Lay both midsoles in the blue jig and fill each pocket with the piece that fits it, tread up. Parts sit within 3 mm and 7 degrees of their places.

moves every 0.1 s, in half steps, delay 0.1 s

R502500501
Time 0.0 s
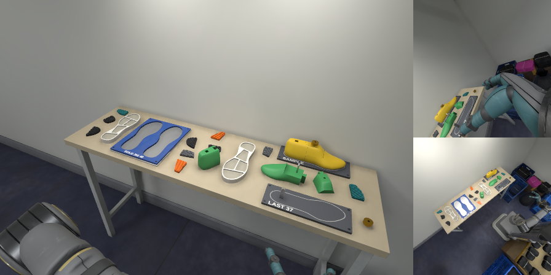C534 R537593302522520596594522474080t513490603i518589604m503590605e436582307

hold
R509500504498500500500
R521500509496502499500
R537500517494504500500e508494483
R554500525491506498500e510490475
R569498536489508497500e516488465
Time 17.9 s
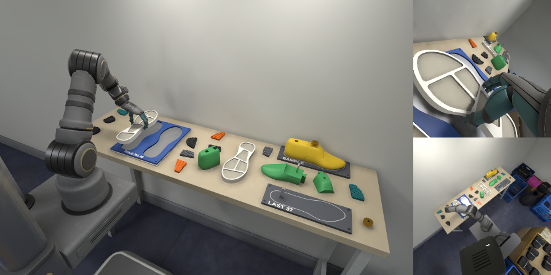C534 R430641485501600503591500460057t512504605i517575606m503573605e416553424

R626520468
R610530472501502498500
R581542479
R550546487
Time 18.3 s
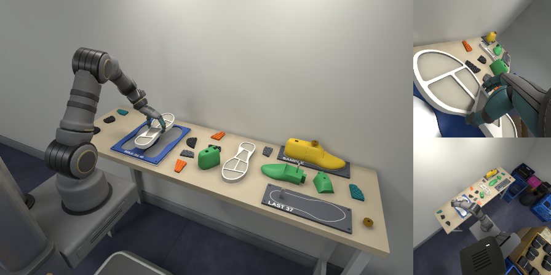C534 R449644480502600504591500458057t512504605i517575606m503573605e421553422

R525538494
hold
hold
hold
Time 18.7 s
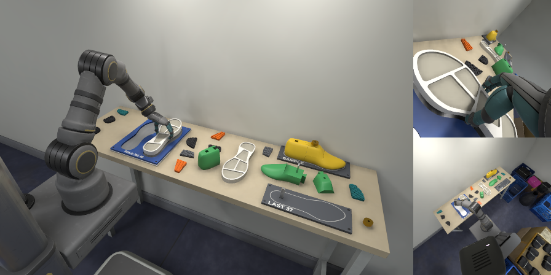C534 R453649479502600504591500458057t512504605i517575606m503573605e423555424

hold
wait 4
R500504500495502505500
R498510500490504509500
R498514500e502514516
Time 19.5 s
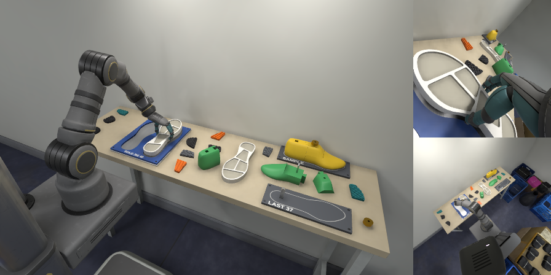C534 R453650479501600502590500457057t512504605i517575606m503573605e423555425

R498514500
R500512500
R502512500
R502514500
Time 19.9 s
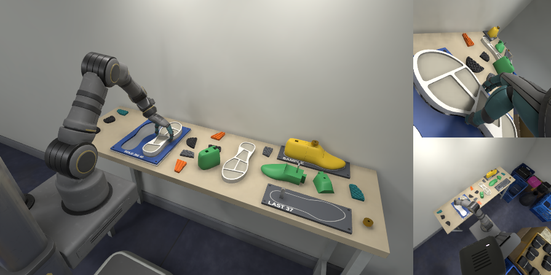C534 R453652479499600499590501456057t512504605i517575606m503573605e423557426

R500514500
hold
hold
hold
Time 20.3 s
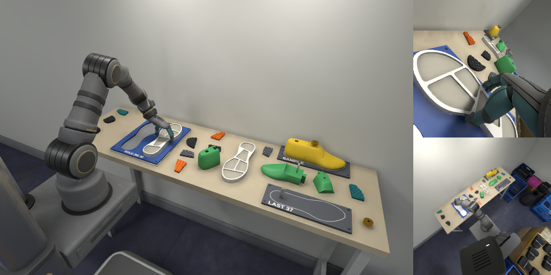C534 R453654479499600499590501456057t512504605i517575606m503573605e423558427

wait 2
R502500500t501509500i500493500m500497500
R502500500501500498500t500499500i500499500m500499500
Ri500501500m500501500
Rt500499500i500502500m500502500
R500498500502500500500t500499500i500502500m500503500
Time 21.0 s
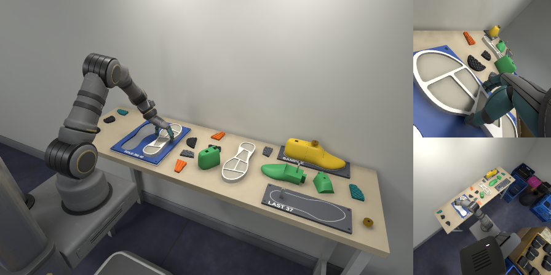C534 R453654479499600500590500456061t512502605i517577606m503574605e423558427

R501496498t500498500i500503500m500503500
R501492498t500492500i500508500m500511500
R503486497t500491499m500512500
R509468496i500506499
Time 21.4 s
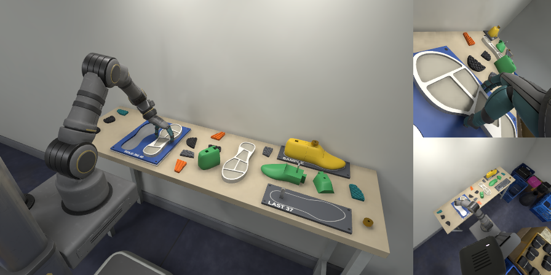C534 R453654479500600501590501456073t512496605i517584606m503581606e423557427

R520454491502500500500t501496499i500503499
R548448479507500496500
R580452467513500493500
R608464456518500491500
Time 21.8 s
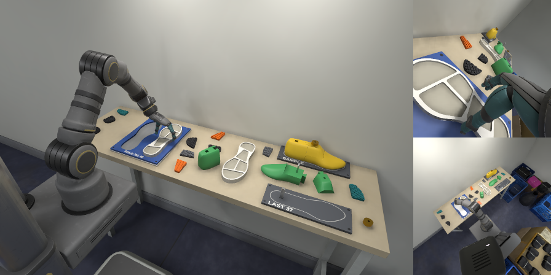C534 R457647477500600503590501457080t513491604i517586605m503588605e423553422

R623476448520500491500
R630484444522500490500
R632490441522502488500
R634494443524502488500
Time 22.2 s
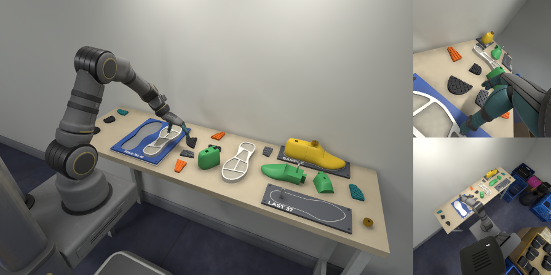C534 R472644471505599512590501457080t513491604i517586605m503588605e425550416

R633498441522502488500
R634500443522500488500
R633500441522500488500
R634502443522500488500
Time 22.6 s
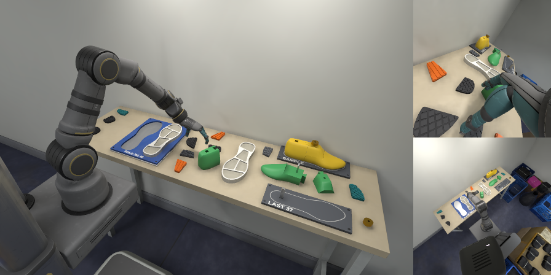C534 R496643462511596524590501456080t513491604i517586605m503588605e430549410

R634504443524500488500
R632508443524500488500
R630510444524500488500
R624516445522500488500
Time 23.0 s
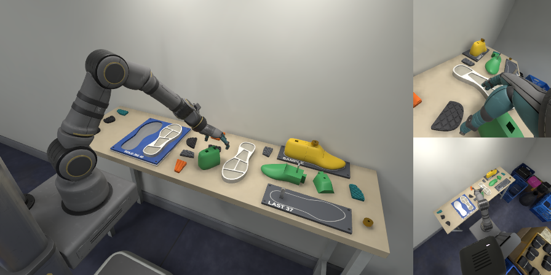C534 R516644454517592536590500456080t513491604i517586605m503588605e437552409

R616520452518500489500e546542519
R593528461514500492500
R565532473511500495500
R538524486
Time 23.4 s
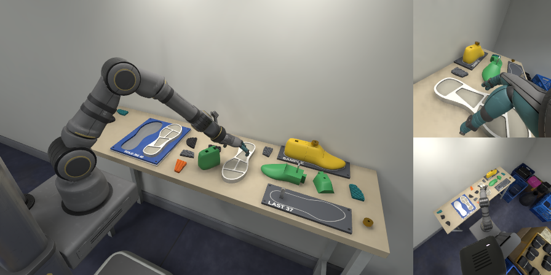C534 R533647446522587545590500456080t513491604i517586605m503588605e444558412

R519514493
hold
hold
hold
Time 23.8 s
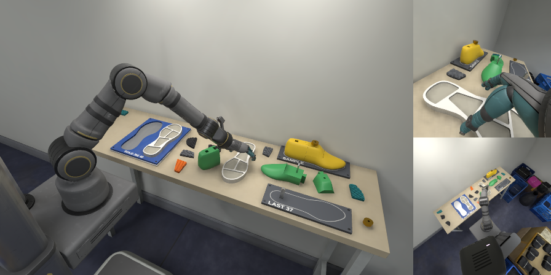C534 R537650445522586547590501456080t513491604i517586605m503588605e446560412

hold
hold
R498518500500502498500
R498534499
R498542499
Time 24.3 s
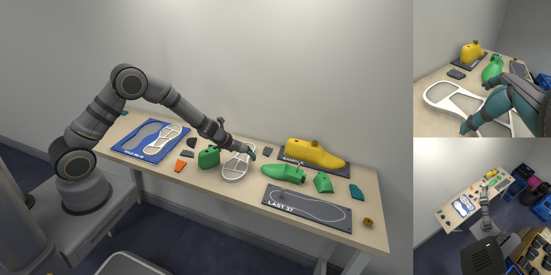C534 R537652445523586546589500455080t513491604i517586605m503588605e447560412

R498532500
R500518502
hold
R500504502
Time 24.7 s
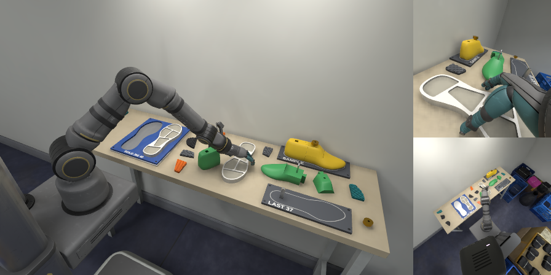C534 R537656445523586546589500455080t513491604i517586605m503588605e450562411

hold
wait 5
R498500500
hold
hold
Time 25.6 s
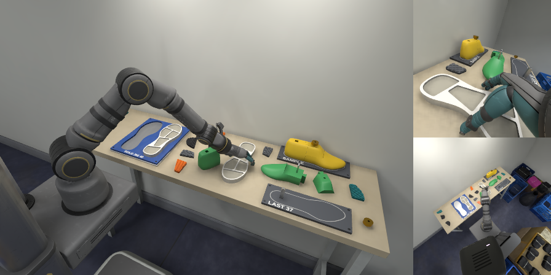C534 R536656445523586546589500455080t513491604i517586605m503588605e450562411

hold
R500500500t500506501i500499500m500498500
R500502500t500511501i500493500m500492500
Rt500514501i500490500m500488500
Rt499511500m500488500
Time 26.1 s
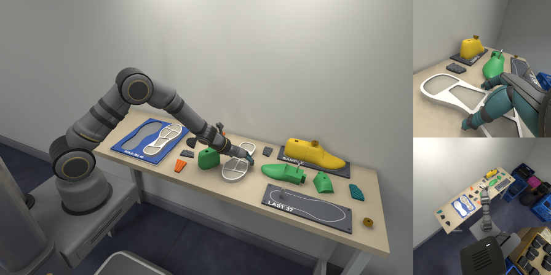C534 R536656445523586546589500455071t513498605i517581606m503583605e450562411

Rt499510500i500492499m500488500
Rt500498500i500490500m500501500
Rt500504500i501500500m500499500
Rt501514499i500498500m500498499
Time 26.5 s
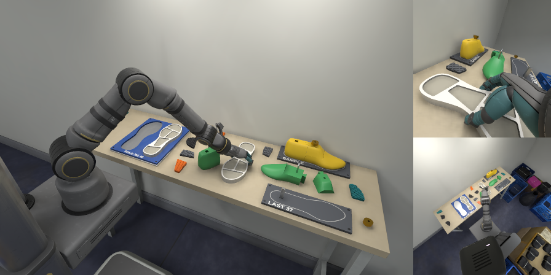C534 R536656445523586546589500455059t513502605i517572606m503576606e450563410

Rt501523498i500494500m500494499
Ri499490500m500493499
R500494500t501520498i500487499m500489499
R500474500
